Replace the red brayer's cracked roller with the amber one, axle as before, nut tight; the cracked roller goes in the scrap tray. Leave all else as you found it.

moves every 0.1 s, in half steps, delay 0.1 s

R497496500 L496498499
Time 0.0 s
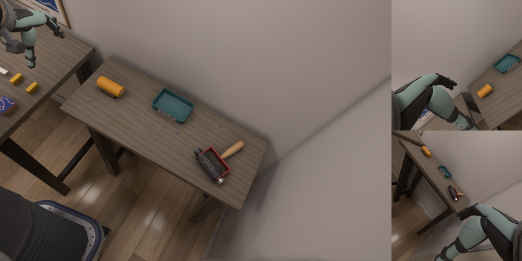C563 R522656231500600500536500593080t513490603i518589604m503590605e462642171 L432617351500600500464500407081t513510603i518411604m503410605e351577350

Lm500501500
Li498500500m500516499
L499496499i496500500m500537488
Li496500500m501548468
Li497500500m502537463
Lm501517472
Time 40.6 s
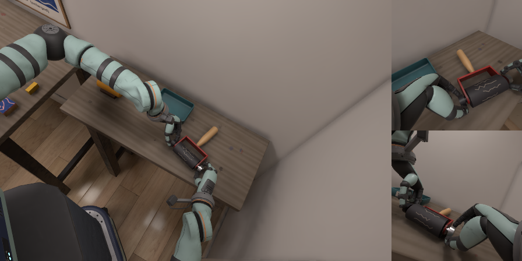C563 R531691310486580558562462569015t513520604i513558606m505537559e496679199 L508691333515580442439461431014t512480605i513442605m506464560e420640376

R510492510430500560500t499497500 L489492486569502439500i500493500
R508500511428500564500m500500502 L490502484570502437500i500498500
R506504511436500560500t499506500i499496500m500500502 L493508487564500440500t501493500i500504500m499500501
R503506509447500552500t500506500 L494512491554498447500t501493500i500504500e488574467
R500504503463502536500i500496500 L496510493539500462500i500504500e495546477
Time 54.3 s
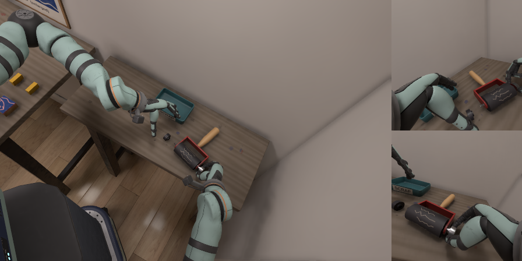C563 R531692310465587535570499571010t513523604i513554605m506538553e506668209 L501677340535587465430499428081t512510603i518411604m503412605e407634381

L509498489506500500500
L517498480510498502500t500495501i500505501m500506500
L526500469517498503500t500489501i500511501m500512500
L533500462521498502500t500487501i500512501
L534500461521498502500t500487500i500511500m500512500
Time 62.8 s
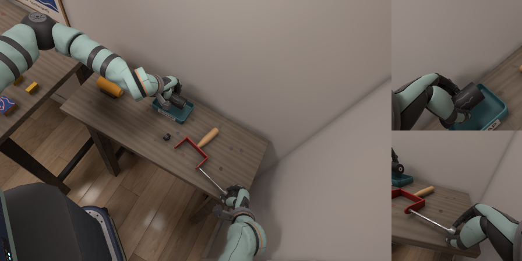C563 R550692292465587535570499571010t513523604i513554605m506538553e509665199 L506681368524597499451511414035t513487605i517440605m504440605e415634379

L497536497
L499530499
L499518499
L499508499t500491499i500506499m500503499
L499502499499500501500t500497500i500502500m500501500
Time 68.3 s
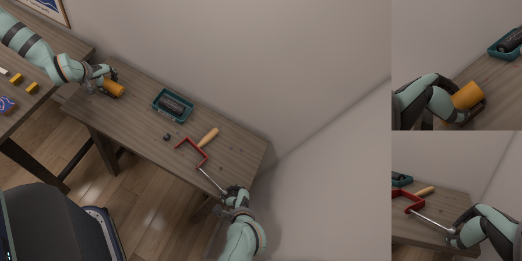C563 R550692292465587535570499571010t513523604i513554605m506538553e509664199 L451689382522598498453509412035t513486604i518438605m504438605e370609378

L512450486501502499500
L529452472501504499500
L546464455501506499500
L562474440503508497500e549552525
L572480433504508496500e572564525
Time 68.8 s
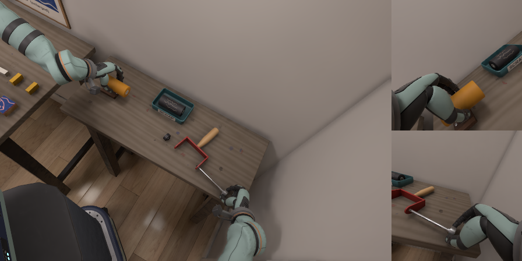C563 R550692292465587535570499571010t513523604i513554605m506538553e509664199 L459679374523597498450510414035t513486604i518438605m504438605e372609378

L575482430504508496500
R499496496500500500500 L575482427504510496500
L572486427504510496500
L573486429504510496500
R499496499 L573492429504510496500
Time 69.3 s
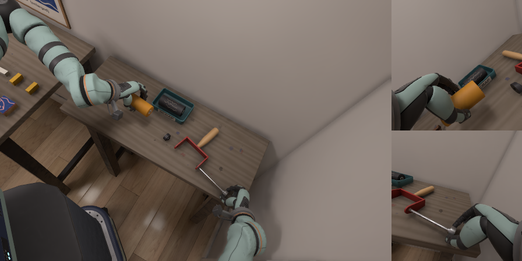C563 R550692292465587535570500571010t513523604i513554605m506538553e509664199 L480676355526597500444515419035t513486604i518438605m504438605e395626383

L573502429504508496500e604544475
L573508429504508496500
L573510429504510496500
R500496497 L572512430504510496500
R501496496 L570512432504510496500
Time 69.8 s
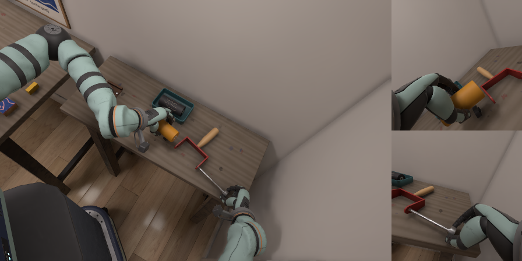C563 R550692292465587535570500571010t513523604i513554605m506538553e509664199 L501678336528596502437520425035t513486604i518438605m504438605e422639375

L567510434504510496500e571520450
R499496496 L562510440501508496500e563512453
L544506457500506497500
L526502475501504499500
L511500489
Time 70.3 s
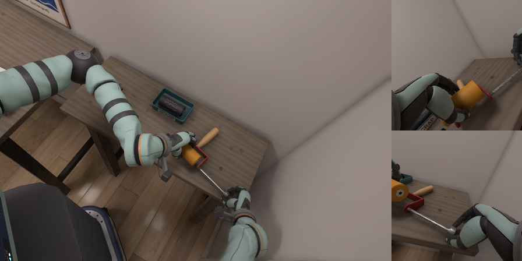C563 R551692291465587535570500571010t513523604i513554605m506538553e509664198 L518681321530595503432524430035t513486604i518438605m504438605e441644362

hold
hold
hold
hold
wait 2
L496496501
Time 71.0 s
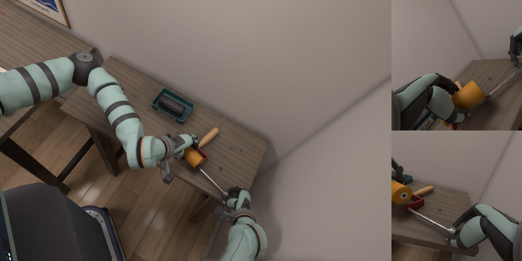C563 R550692291465587535570500571010t513523604i513554605m506538553e509664198 L519682320531595503432524430035t513486604i518438605m504438605e442645361

hold
hold
hold
L499498501499500499500
L500500503497500497500
L500504503
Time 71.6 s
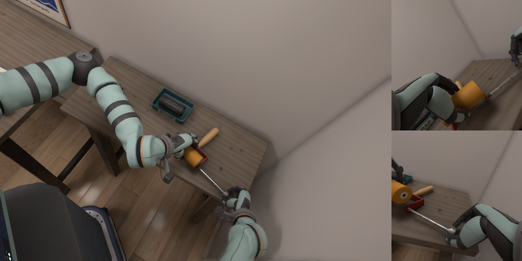C563 R550692291465587535570500571010t513523604i513554605m506538553e509664198 L519682321531595502432524430035t513486604i518438605m504438605e442645361

L497508503500500497500
L497510500
L497508500
L497502500
hold
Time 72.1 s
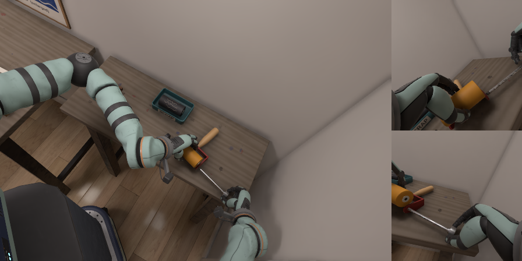C563 R550692291465587535570500571010t513523604i513554605m506538553e509664198 L519685321533595502433525430035t513486604i518438605m504438605e441647361

hold
L497502500
Rt503510497i501490497 L497510500
L497518500
L499524499
L497522500
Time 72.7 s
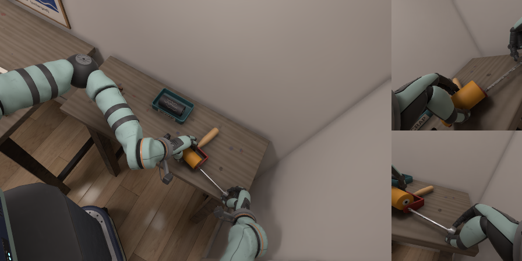C563 R550692291465587535570500571010t514523604i513554605m506538553e509664198 L519688321533595502433525430035t513486604i518438605m504438605e440648361

L496514499
hold
L497498500
Rt501510498
hold
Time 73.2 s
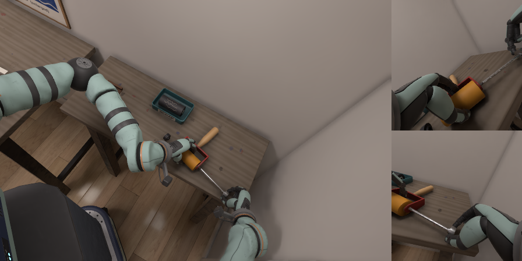C563 R550692291465587535570500571010t514523604i513554605m506538553e509664198 L519692321533595502433525430035t513486604i518438605m504438605e440650360

hold
L499496501
L500496500500498500500
L500496500
L499496501500498500500
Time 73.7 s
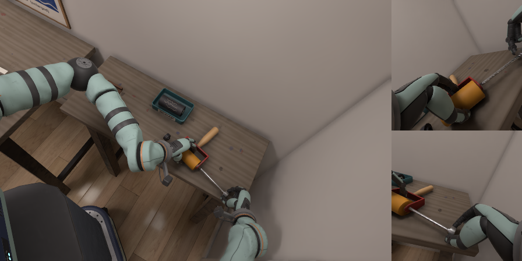C563 R550692291465587535570500571010t514523604i513554605m506538553e509664198 L519692321532595502433524430035t513486604i518438605m504438605e440650360

hold
hold
hold
R500494503500498500500
R503494506500496500500
R501494507500496500500
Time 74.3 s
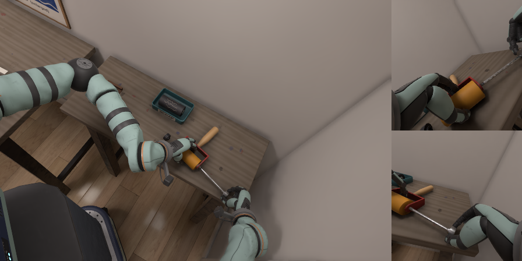C563 R551692291464587535570500572010t514523604i513554605m506538553e509664199 L519692322532595502434524429035t513486604i518438605m504438605e440650360

R498492507500496500500
R497492506
R496492504t500511497
hold
hold
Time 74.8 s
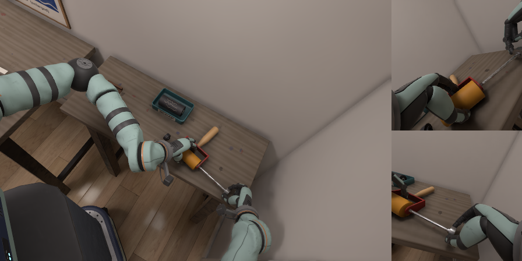C563 R551691293463587534568500574010t513523604i513554605m506538553e510663201 L519692322532595502434524429035t513486604i518438605m504438605e440650360

hold
hold
R494496500
R491496503
R490498507
R486498511
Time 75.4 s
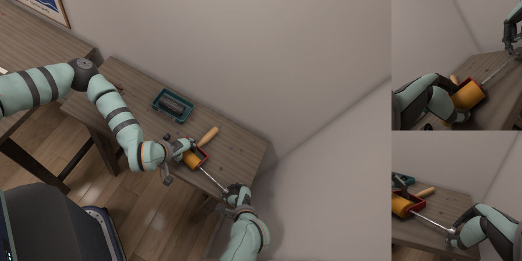C563 R550691293463587534568500574010t513523604i513554605m506538553e509663201 L519692322532595502434524429035t513486604i518438605m504438605e440650360

R479498515 Lt501488498i499507499
R473500521
R466500528
R461498535
R460498536
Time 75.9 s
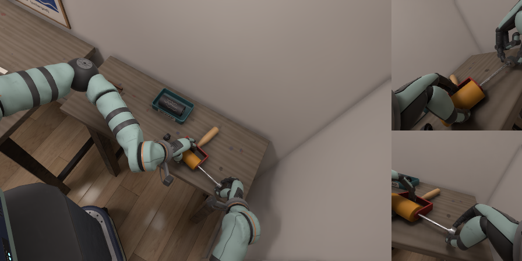C563 R545692299463587534568500574010t513523604i513554605m506538553e508665203 L519692322532595502434524429035t513486604i517438605m504438605e440650360

R460498533
R467498526
R476498518
hold
R496498501
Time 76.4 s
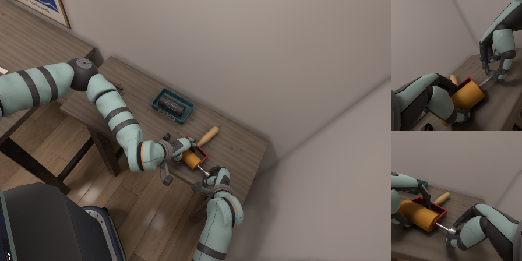C563 R536692307464587534568500574010t513523604i513554605m506538553e507666207 L519692322532595502434524429035t513486604i517438605m504438605e440650360

hold
hold
Rt502510497
R496498501
R493498504
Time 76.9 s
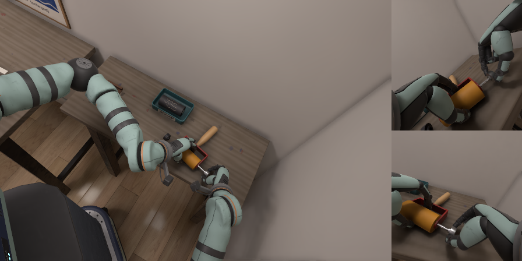C563 R535692307463587534568500574010t513523604i513554605m506538553e507666208 L519692322532595502434524429035t513486604i517438605m504438605e440650360

R491496506
R490496507
R490498507
R491498506
R493498504
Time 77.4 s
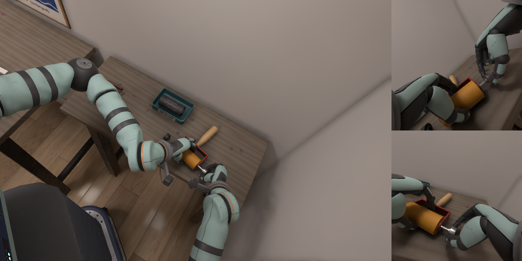C563 R534692309463587534568500574010t513523604i513554605m506538553e507667209 L519692322532595502434524429035t513486604i517438605m503438605e440650360

hold
hold
hold
R493498501
R489498506
R489496508
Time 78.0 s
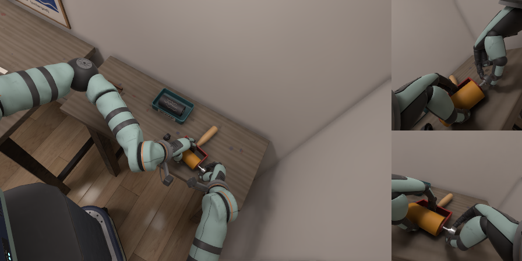C563 R533692309463587534568500574010t513523604i513554605m506538553e507667209 L519692322532595502434524429035t513486604i517438605m503438605e440650360

R489496508
R490498507
R493498504
R496498501
hold
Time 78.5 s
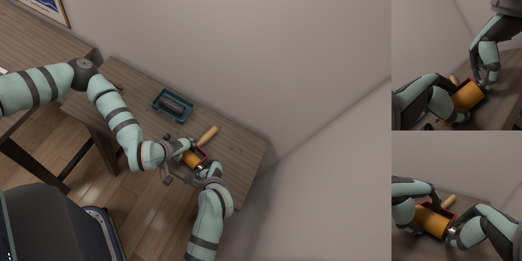C563 R531692311463587534568500574010t513523604i513554605m506538553e506667211 L519692322532595502434524429035t513486604i517438605m503438605e440650360

hold
L499498499499500501500t500494499i500504499m500502499
Lt501500500i500501500m500501500e506490500
R497498500 L499496499499500501500t500501500i500499500m500499500
L499494499499500501500t500502500i500498500m500498500
L499488499t500502500i500498500m500497500
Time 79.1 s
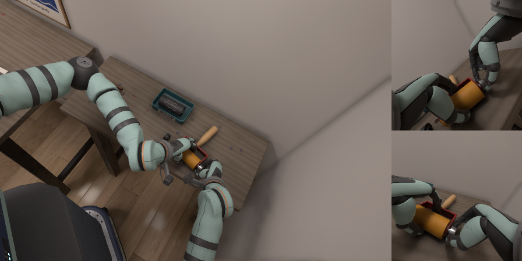C563 R531692311463587534568500574010t513523604i513554605m506538553e506667211 L519692322532595501434523429037t512487604i517437605m503437605e440649360

L497478500t500503500i500497500m500497500
L496466501501500499500t500504500i500495500m500495500
L493456504t500502500
L477454519501500499500
L464456535
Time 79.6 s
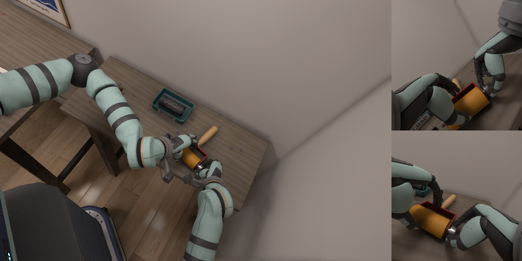C563 R531692312463587534568500574010t513523604i513554605m506538553e506667211 L519685322532595502434523429046t512491604i517432605m503432605e440647362

L461466535
L469476528e473478526
L481486515i501500500
hold
hold
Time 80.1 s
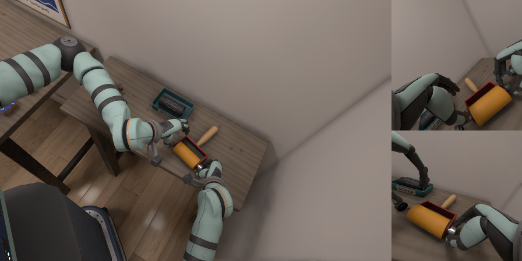C563 R530692312463587534568500574010t514523604i513554605m506538553e506667211 L511678330532595502434524429047t512491604i517431605m503431605e432641369

hold
hold
hold
Lt500502501i499497501m500504499
Lt500508501i497490501m500515491
Lt500515500i496484499m501527477
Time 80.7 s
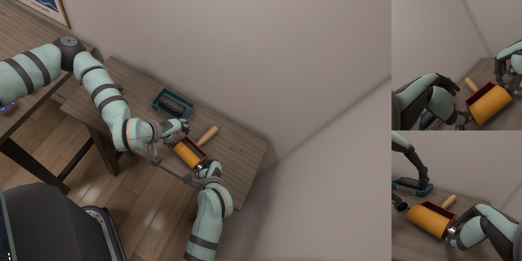C563 R530692312463587534568500574010t514523604i513554605m506538553e506667211 L511678330532595502434524429048t512492605i518429606m503433605e432641369

Lt501517499i496484498m502528466
Lm502517467
hold
Lt500502499m500501492
Lm500500497
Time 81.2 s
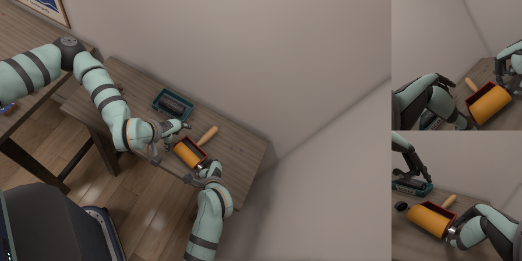C563 R531692312463587534568500574010t514523604i513554605m506538553e506667211 L511678330532595502434524429060t513510603i513412604m505463564e432641369

hold
Rt500510498
L496500504497500500500
L490502510493502498500t500497501i500504501
L481506518486502497500t500488501i500511501
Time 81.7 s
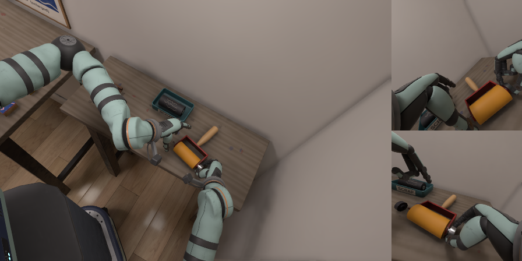C563 R531692312463587534568500574010t514523604i513554605m506538553e506667211 L510678330532595500434523429060t513510603i513412604m505463563e432641370

L474512525477502497500t500483501i499515501
L471516531475504497500i500513500
L470514532475504497500t500487500i500512500
L470514532475504497500t500497500i500502500
L471514531473504495500t500493500i500506500m500500499
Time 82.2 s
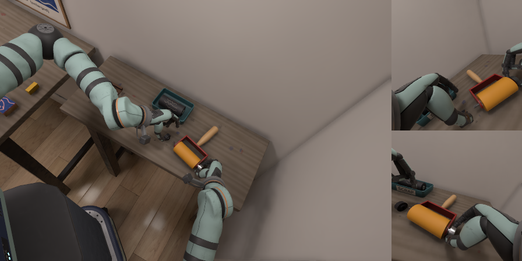C563 R530692312463587534568500574010t513523604i513554605m506538553e506667211 L503682338535592480432510427032t513491604i513431605m505463563e417641377

L476512524477504497500t500498500i500503500
L484506515484502498500t500496500i500505500
L491502508493502498500t500497500i500503500
Li500503500
L497498497500500500500t500501500i500501500m500500501
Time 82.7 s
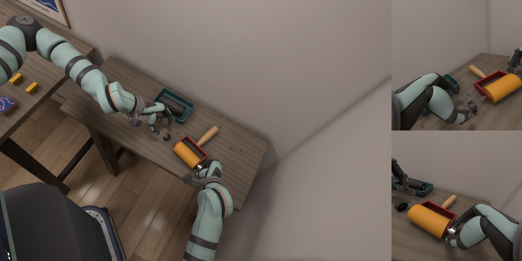C563 R530692312463587534568500574010t513523604i513554605m506538553e506667211 L499685342536587465430501429025t513487604i513435605m505463562e404639380

Lt500499500i500502500
Lt500495499i500506499m500500499
Lt500499500i499500500m500501500
Lt500499500i500499500
L500498497m500500501
L501498496
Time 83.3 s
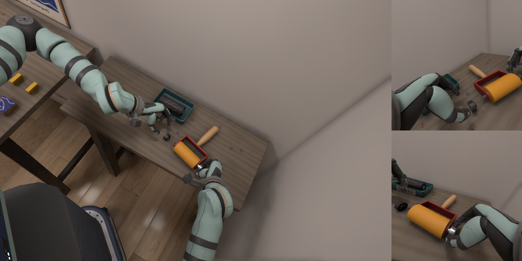C563 R530692312463587534568500574010t513523604i513554605m506538553e506667211 L499685342536587465430501429022t513485604i513438605m505464562e404639380

hold
hold
Rt499510498 L500502497
R499498499499500501500t500504499i501496499 L502508493t500498500i500502500
Rt500499500i500501500 L506516489t500496500i500504500m500500499
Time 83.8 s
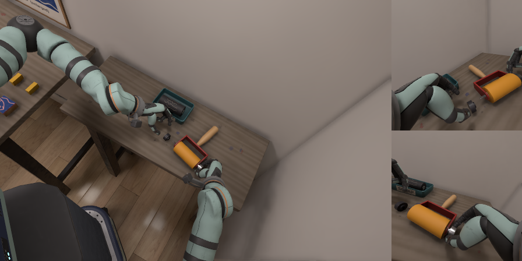C563 R530692312463587534568500574010t513523604i513554605m506538553e506667211 L499686342536587465430501429022t513485604i513437605m505463563e404639380

L507524487499502501500t500498500i500501500m500500499e516514493
R497498497503500497500t500498500i500502500 L507524487t500497500i500503500
R497496497510500490500t500498500i500502500 L507520487t500501500i500499500m500500501
R496496496520502480500t500496500i500504500 L504516490m500500501
R494496494526502475500t500495500i500506500m500499504 L504508493t500498500i500502500
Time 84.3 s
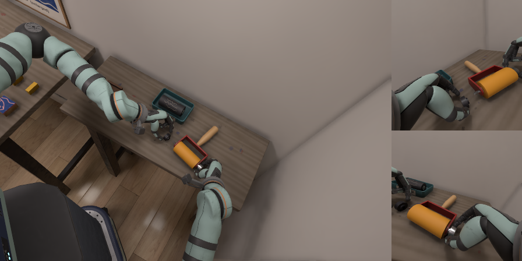C563 R530692312466587536568496574014t513520605i513557605m506538553e505668210 L501692339535587464429499429018t513482604i513440605m505463562e407643379

R493498493530502474500m500499506 L501502496t500496500i500505500
R496500493530502474500m500499506
R496500496523500478500m499500505 Lt500496500i500505500
R494498497514500486500t500505500i500498500m499500504 L499496499t500496500i500505500
R497498497t500506500i500496500 L499494499i500505500
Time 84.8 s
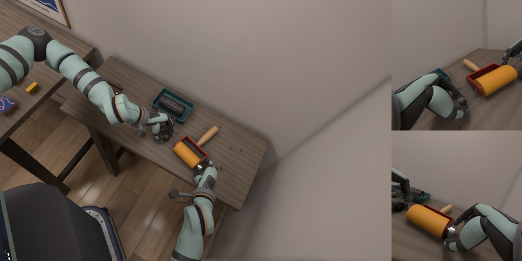C563 R530692311486581557564463568021t513516605i513562605m506536560e497678202 L502694338535587464429499429013t513479604i513443605m505463563e408645378

L499490499499500501500t500498499i500503499m500500499
R499498499t500505500i500496500 L501488499491500508500t500494499i501506498m500500498
R499498499501500499500t499504500i499496500 L504488499484498515500t500490497i501510496m500500497
Rt499504500 L506492500477498522500i501509497
Rt500499500i500496500 L507494499471498528500t501489497i501510497m500500497
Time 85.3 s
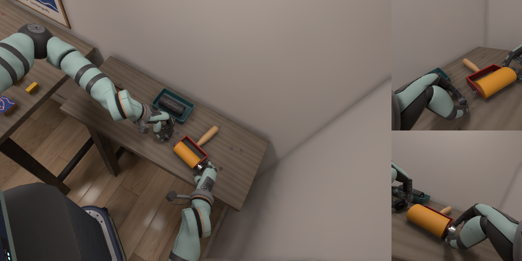C563 R530692311488580560563460566012t513522605i513558605m505536562e496680201 L502692338530586459430491429011t513478604i513446605m505463561e410642378

Rt500502499i500498500 L509496497471498528500
Rt501507498i501494499m500500499 L509496497476498524500m500500497
Rt501511497i501491498m501500497 L507496496486498514500
Rt501511497i502490497 L503496494494500506500
Rt501511497i502489497m500500497 Lm500500497
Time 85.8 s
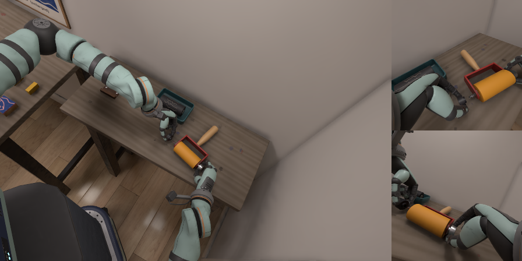C563 R530692311489579560563459566009t513524604i513556605m505536561e496680201 L504692337513579441437460433010t513478604i513446605m505463557e416638378

Rm500500497
Ri501490497
Rm500500497 Lm500499498
hold
L500498497500498500500
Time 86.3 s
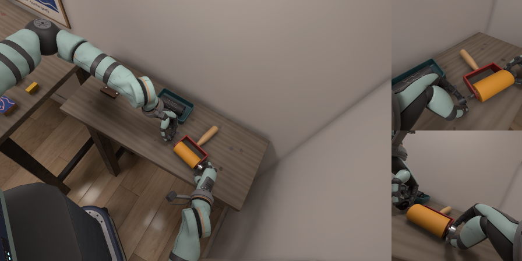C563 R530692311489579560563459566009t513524604i513556605m505537556e496680201 L504692337512579440437460434011t513477604i513446605m505463553e416638378

Rm500500498 L501500496
L503498494500498500500
L503498494
Rm500501499 L504498493
L506496492
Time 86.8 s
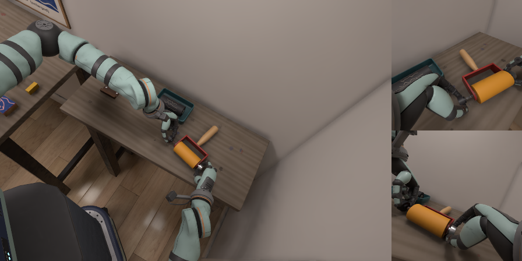C563 R530692311489579560563459566009t513524604i513556605m505537554e496680201 L505692336513579440438459433011t513477604i513446605m505462553e417638377

L507496490
L509496489
L509496489
R499496499499500501500 L507496490501500499500
R500494500487500513500 L502494493513500487500
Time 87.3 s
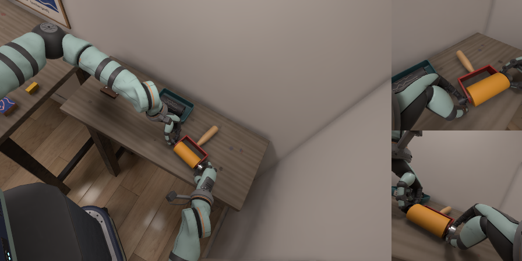C563 R530692311488580560563460566009t513524604i513556605m505537553e496680201 L508692334513579440438459433011t513478604i513446605m505462553e420639376

R501494501474500525500 L496494493526500475500
R501494504464500535500 L494494491537500467500
R503494506458500540500 L493496490543500461500
R504494504457500542500 L493496490544500457500
R504496504456500540500 L493498490544500457500e487552487
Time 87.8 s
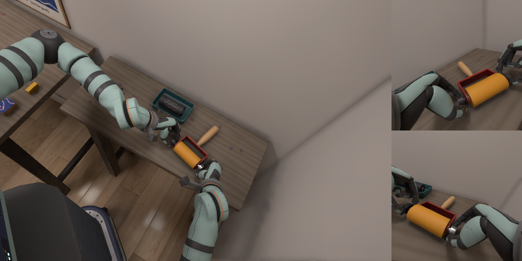C563 R531692311464587535569500572009t512524604i513556605m505537553e504669209 L508692333536587466432499427011t512477604i513446605m505462553e417644376

R504496504456500540500 L493500490544500457500e490554481
R503498506456500540500t501508498i501492498 L493500490543500458500t501492498i501508498e488556479
R501498504463500536500t500503500i500497500 L494502491539500462500t500497500i500503500e490550479
R500498503471500528500t500499500i500501500 L494502494530500471500t500501500i500499500e496538482
R497498500481500515500i500501500 L496500496519498482500t500502500i500499500e499522487
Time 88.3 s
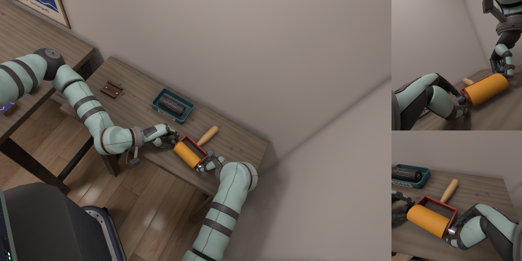C563 R531692312433575503560551562010t512523605i513556605m505537553e510652229 L507692333567575497441550437012t512477604i512444605m505462553e413657372

R497498497494500503500t500498500i500502500 L499498499504498496500t500502500i500499500
R500492494520500483500t500498500i500502500 L500492500483498520500t500503500i500498500
R500486489543500464500t500494500i500506500m500500501 L499486504464498541500t500506500i500494500m500500501e512454521
R496486484559500451500t501494500i500504500m500499505e495590385 L503482506450500554500i500494500m500501505e521428527
R490490484567500443500i500503500m500499506e468604389 L507484507440500564500i500495500m500502506e527416524
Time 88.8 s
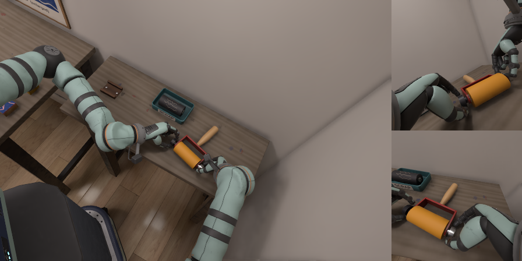C563 R531691312444582515565532569017t512519604i513561605m505537554e510654225 L507691333554583488436532430019t512482604i512440605m505462553e414656372

R487496487570500437500i500501500m500499506e443606404 L508492509433500566500m500501506e529424516
R487504490567498434500t500505500i500497500m500500505e426600424 L508500509431500561500t500496501i500504500m500500506
R487508493559500440500t500506500i500495500 L506506509438498551500t500495501i500506500
R490506496547502451500 L503506506447498540500t500495500
R493504498527500471500t500505500i500495500 L501504501467498524500t500494500i500506500
